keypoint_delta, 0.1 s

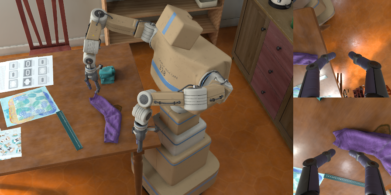R -297 1403 1423, -2 100 -2, 76 0 -65, 32, tips 0 -25 146, 0 24 146. L -27 1330 969, -8 100 -2, 11 -1 -99, 30, tips 0 24 146, 0 -23 147. Base. Camera 2265, 1 72 70, 100 -1 0

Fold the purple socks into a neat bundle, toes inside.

R499499532497501505501501495t500500500i500500500 L500500500501500495500500504t500501500i500500500 B503509520
